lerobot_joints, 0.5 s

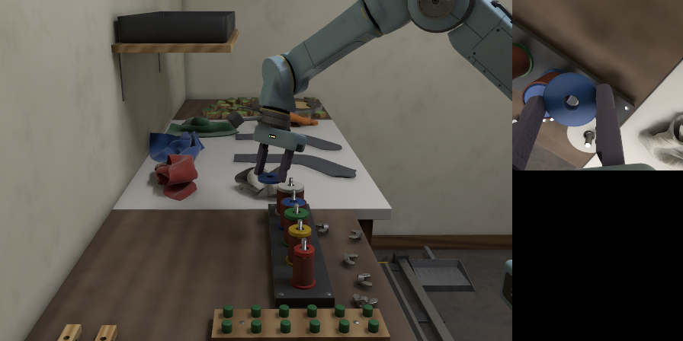R joints 27 43 -8 81 13 66 66, 615 -264 122, 24 25 -94, 72 -69 1, 48. Torso joints 468. Base. Camera 635 700 444, -1 -95 -32, -100 1 0
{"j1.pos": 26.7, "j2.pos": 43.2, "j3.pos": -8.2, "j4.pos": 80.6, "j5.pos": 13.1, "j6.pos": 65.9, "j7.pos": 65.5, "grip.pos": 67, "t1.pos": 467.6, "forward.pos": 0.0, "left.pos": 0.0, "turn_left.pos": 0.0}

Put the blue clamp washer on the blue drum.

{"j1.pos": 27.1, "j2.pos": 37.7, "j3.pos": -6.4, "j4.pos": 92.2, "j5.pos": 14.2, "j6.pos": 61.1, "j7.pos": 59.5, "grip.pos": 54, "t1.pos": 467.6, "forward.pos": 0.0, "left.pos": -0.1, "turn_left.pos": 0.0}
